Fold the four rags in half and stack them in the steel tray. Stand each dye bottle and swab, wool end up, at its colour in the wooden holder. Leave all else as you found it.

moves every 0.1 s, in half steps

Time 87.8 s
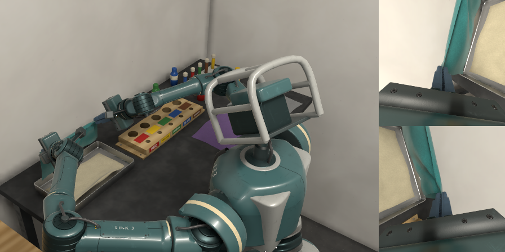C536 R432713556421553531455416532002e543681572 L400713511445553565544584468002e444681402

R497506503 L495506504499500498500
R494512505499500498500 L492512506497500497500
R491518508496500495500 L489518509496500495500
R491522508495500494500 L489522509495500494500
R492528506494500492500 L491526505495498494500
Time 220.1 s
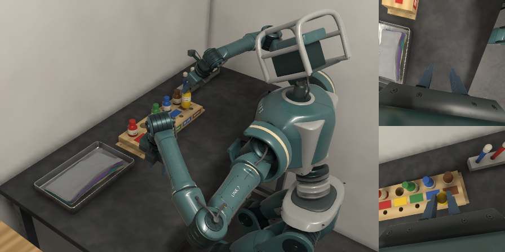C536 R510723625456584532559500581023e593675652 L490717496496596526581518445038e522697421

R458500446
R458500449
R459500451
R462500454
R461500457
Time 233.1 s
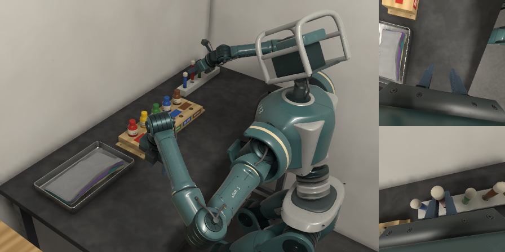C536 R517734690438564545558500581015e625689661 L490717496496596526581518445038e521697422

R509480492
R515484487
R525488480
R531488472
R533492467
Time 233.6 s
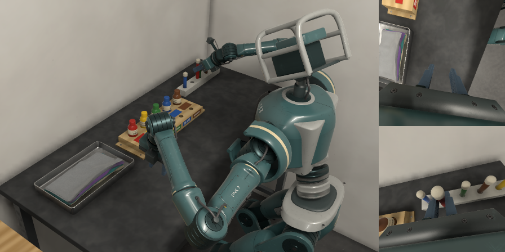C536 R524730685438564545558500581015e632687661 L490717496496596526581518445038e522697421

R530496464
R523498452
R514498442
R503498432
R495498426e484492503
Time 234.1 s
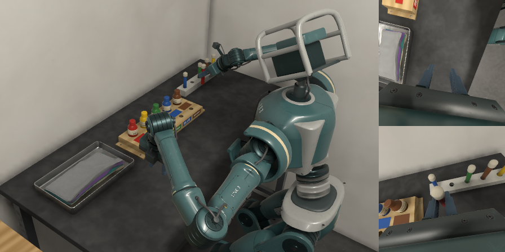C536 R528729669438564545558500581015e636688660 L490717496496596526581518445038e522697421

R490500425e471488503
R484500428e461486504
R479500429
R474500428
R470502429
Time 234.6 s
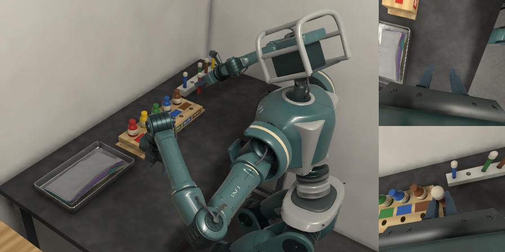C536 R523729649438564545558500581015e624685661 L490717496496596526581518445038e522697422

R465502430
R462502430e421486490
R460502430e420484486
R459500432e421488480
R459500435e423494476
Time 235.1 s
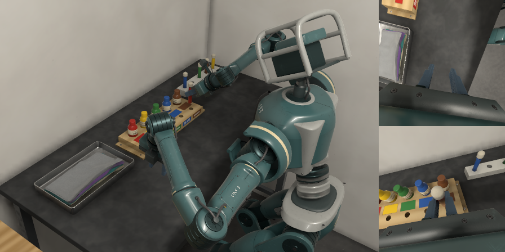C536 R512730630438564545558500581015e602682657 L490717496496596526581518445038e522697421

R459500435e424496472
R459502435e426496468
R456500435e428498464
R456500435500498503500e431498458
R455502436
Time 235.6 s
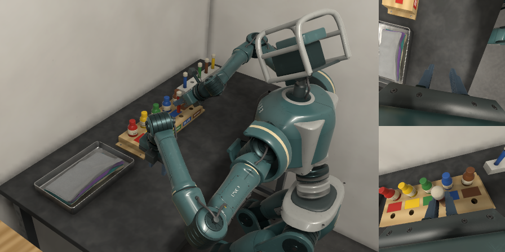C536 R501730611437564544558500582015e581681647 L490717496496596526581518445038e522697421

R456500438
R456500438500500500500
R455500436
R456500441
R458500444e455502446
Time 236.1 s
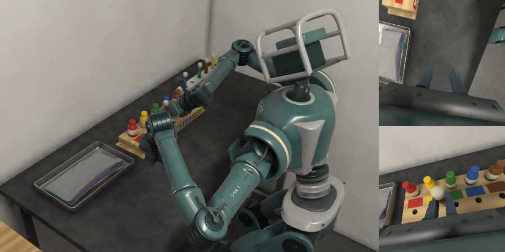C536 R488730594438564544558500581015e565683632 L490717496496596526581518445038e522697421

R462500448e462498448
R465500451
R467502454
R470504457
R474506462
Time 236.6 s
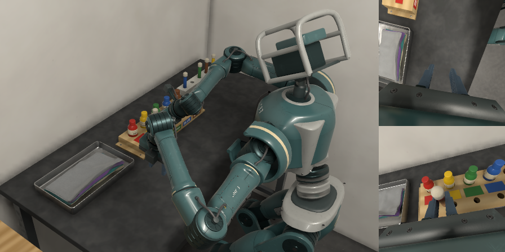C536 R479731581438564544558500581015e556684619 L490717496496596526581518445038e522697422

R476508465
R478510471
R481510474
R484510477
R487508482
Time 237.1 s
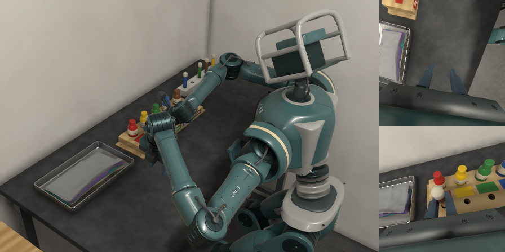C536 R474734574437564544558500581015e552686610 L490717496496596526581518445038e522697422

R492504491
R497500497
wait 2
R500502500
R500506503
R500508503
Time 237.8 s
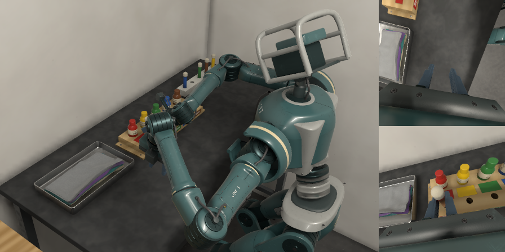C536 R473734573437564544558500582015e551687608 L490717496496596526581518445038e522697422

R500508503
R498508501
R500508500
R500508500
R500508500
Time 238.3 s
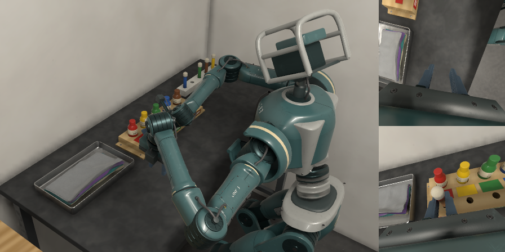C536 R473737573437564544558500582015e551688608 L490717496496596526581518445038e522697422

R500508500
R500508500
R500506500
hold
hold
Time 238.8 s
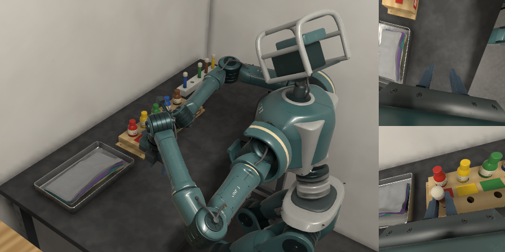C536 R473738573437564544558500582015e551689608 L490717496496596526581518445038e522697422

hold
R500506500
R500512500
R500516500
R500516500
R500516500
